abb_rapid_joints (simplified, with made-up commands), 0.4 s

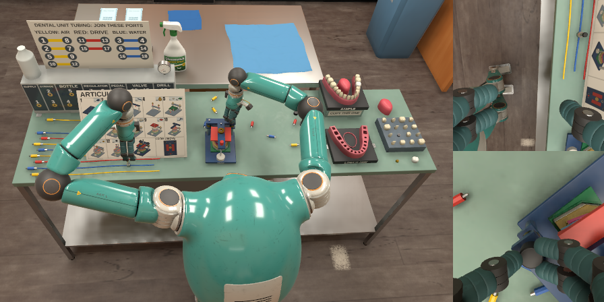R joints 102 41 -72 78 -86 93 102, 539 -75 125, 0 0 -100, -73 69 0, 10, tips 0 -14 144, 12 13 145, -12 13 146. L joints 99 106 -45 124 -52 110 45, 286 334 310, 0 0 -100, 99 -13 0, 53, tips 0 36 145, 12 -34 147, -12 -35 147. Torso joints 462. Base. Camera -533 209 1387, 57 -15 -81, -17 -98 6
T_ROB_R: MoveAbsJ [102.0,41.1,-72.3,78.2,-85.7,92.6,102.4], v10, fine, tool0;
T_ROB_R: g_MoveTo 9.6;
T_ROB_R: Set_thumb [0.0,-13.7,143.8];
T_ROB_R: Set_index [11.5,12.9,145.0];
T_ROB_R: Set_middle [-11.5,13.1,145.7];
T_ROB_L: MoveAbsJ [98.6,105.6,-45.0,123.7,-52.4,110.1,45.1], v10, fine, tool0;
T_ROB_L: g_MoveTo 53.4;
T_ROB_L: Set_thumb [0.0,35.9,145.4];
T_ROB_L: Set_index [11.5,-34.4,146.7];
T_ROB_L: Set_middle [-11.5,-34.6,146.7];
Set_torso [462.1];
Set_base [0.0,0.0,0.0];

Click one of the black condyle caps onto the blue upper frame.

T_ROB_R: MoveAbsJ [101.2,40.8,-72.6,78.1,-86.2,91.9,102.3], v30, fine, tool0;
T_ROB_R: g_MoveTo 0.0;
T_ROB_R: Set_thumb [0.0,9.4,131.5];
T_ROB_R: Set_index [11.5,-4.2,137.6];
T_ROB_R: Set_middle [-11.5,-6.3,137.2];
T_ROB_L: MoveAbsJ [98.7,105.5,-44.9,123.5,-52.4,110.3,45.1], v10, fine, tool0;
T_ROB_L: Set_thumb [0.0,36.2,145.4];
T_ROB_L: Set_index [11.5,-34.7,146.7];
T_ROB_L: Set_middle [-11.5,-34.6,146.9];
Set_base [0.2,0.2,0.0];
